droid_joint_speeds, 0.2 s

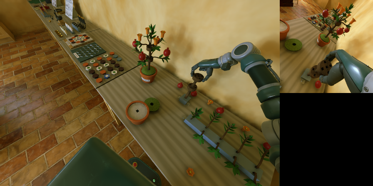R joints 80 17 -70 50 98 -71 -48, 688 -2 1083, -1 0 -100, 26 97 0, 52, tips 15 14 124, 24 80 125, 6 81 126, -11 43 56, -22 42 51. Torso joints 799. Base. Camera 118 39 1513, 50 34 -79, 56 -83 0

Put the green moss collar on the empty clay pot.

[0.01, 0.01, -0.04, 0.01, 0.03, 0.02, 0.00, 0.62, -0.007, -0.045, 0.007, 0.005, 0.025, 0.005, 0.000, 0.021, 0.002, 0.000, 0.000, 0.000, 0.000, 0.000, 0.000, -0.001, 0.000, 0.000, 0.00]
